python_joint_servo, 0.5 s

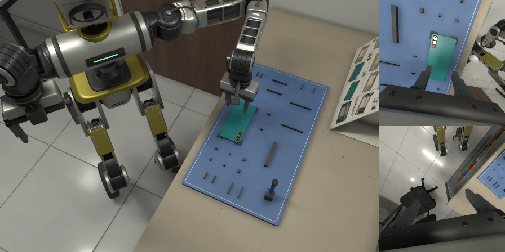R joints 155 36 -120 94 -40 101 -131, 359 -183 382, 0 0 -100, 0 100 0, 110. L joints 69 88 -66 129 -88 93 -9, 310 345 103, 0 0 -100, -77 -64 0, 50. Torso joints 343. Base. Camera 910 -45 1059, -52 19 -83, 40 92 -4
right.servo_j([2.708, 0.633, -2.103, 1.646, -0.706, 1.766, -2.292])
right.gripper.move(0.110)
left.servo_j([1.211, 1.536, -1.146, 2.256, -1.541, 1.628, -0.158])
left.gripper.move(0.050)
torso.move(0.343)
base.move(0.000, 0.000, 0.000)

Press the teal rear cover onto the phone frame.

right.servo_j([2.708, 0.634, -2.103, 1.647, -0.707, 1.765, -2.292])
left.servo_j([1.272, 1.533, -1.072, 2.297, -1.446, 1.728, -0.106])
